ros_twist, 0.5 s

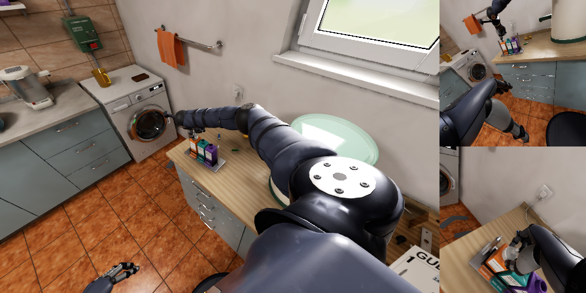R 679 -420 153, 7 2 -100, 39 -92 1, 15, tips 12 25 125, 18 66 125, 7 43 71, -9 40 63, -21 40 57. L 303 121 147, -18 -29 -94, -66 74 -10, 96, tips 15 12 123, 21 -106 124, 4 -106 125, -13 -107 122, -28 -104 102. Base. Head -44 47. Camera 108 -56 776, 49 -47 -73, -69 -72 0

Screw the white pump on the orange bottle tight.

right_twist: {linear: {x: 0.000, y: 0.000, z: 0.000}, angular: {x: 0.00, y: 0.00, z: 0.00}}
right_gripper: {position: 0.022}
right_thumb: {thumb_x: -0.011, thumb_y: -0.040, thumb_z: 0.007}
right_index: {index_x: 0.003, index_y: 0.038, index_z: 0.008}
right_middle: {middle_x: 0.000, middle_y: 0.000, middle_z: 0.000}
right_ring: {ring_x: 0.000, ring_y: 0.000, ring_z: 0.000}
right_little: {little_x: 0.000, little_y: 0.000, little_z: 0.000}
left_twist: {linear: {x: 0.000, y: 0.000, z: 0.000}, angular: {x: 0.00, y: 0.00, z: 0.00}}
left_gripper: {position: 0.096}
left_thumb: {thumb_x: 0.000, thumb_y: 0.000, thumb_z: 0.000}
left_index: {index_x: 0.000, index_y: 0.000, index_z: 0.000}
left_middle: {middle_x: 0.000, middle_y: 0.000, middle_z: 0.000}
left_ring: {ring_x: 0.000, ring_y: 0.000, ring_z: 0.000}
left_little: {little_x: 0.000, little_y: 0.000, little_z: 0.000}
cmd_vel: {linear: {x: 0.000, y: 0.000}, angular: {z: 0.000}}
head: {pan: 0.00, tilt: 0.00}
